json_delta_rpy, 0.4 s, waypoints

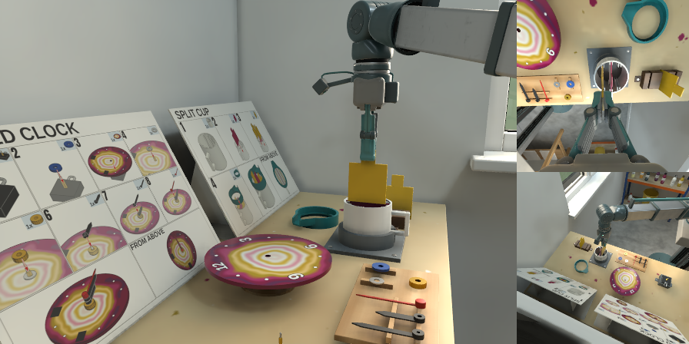R 625 553 188, 0 0 -100, 100 0 0, 2. Camera -163 440 312, 90 38 -20, 39 -92 -1

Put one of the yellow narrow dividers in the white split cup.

{"arm": {"position": {"x": 0.7, "y": 0.5, "z": -26.6}, "rotation": {"roll": 0.1, "pitch": -0.1, "yaw": 0.0}, "grip": 0.00}}
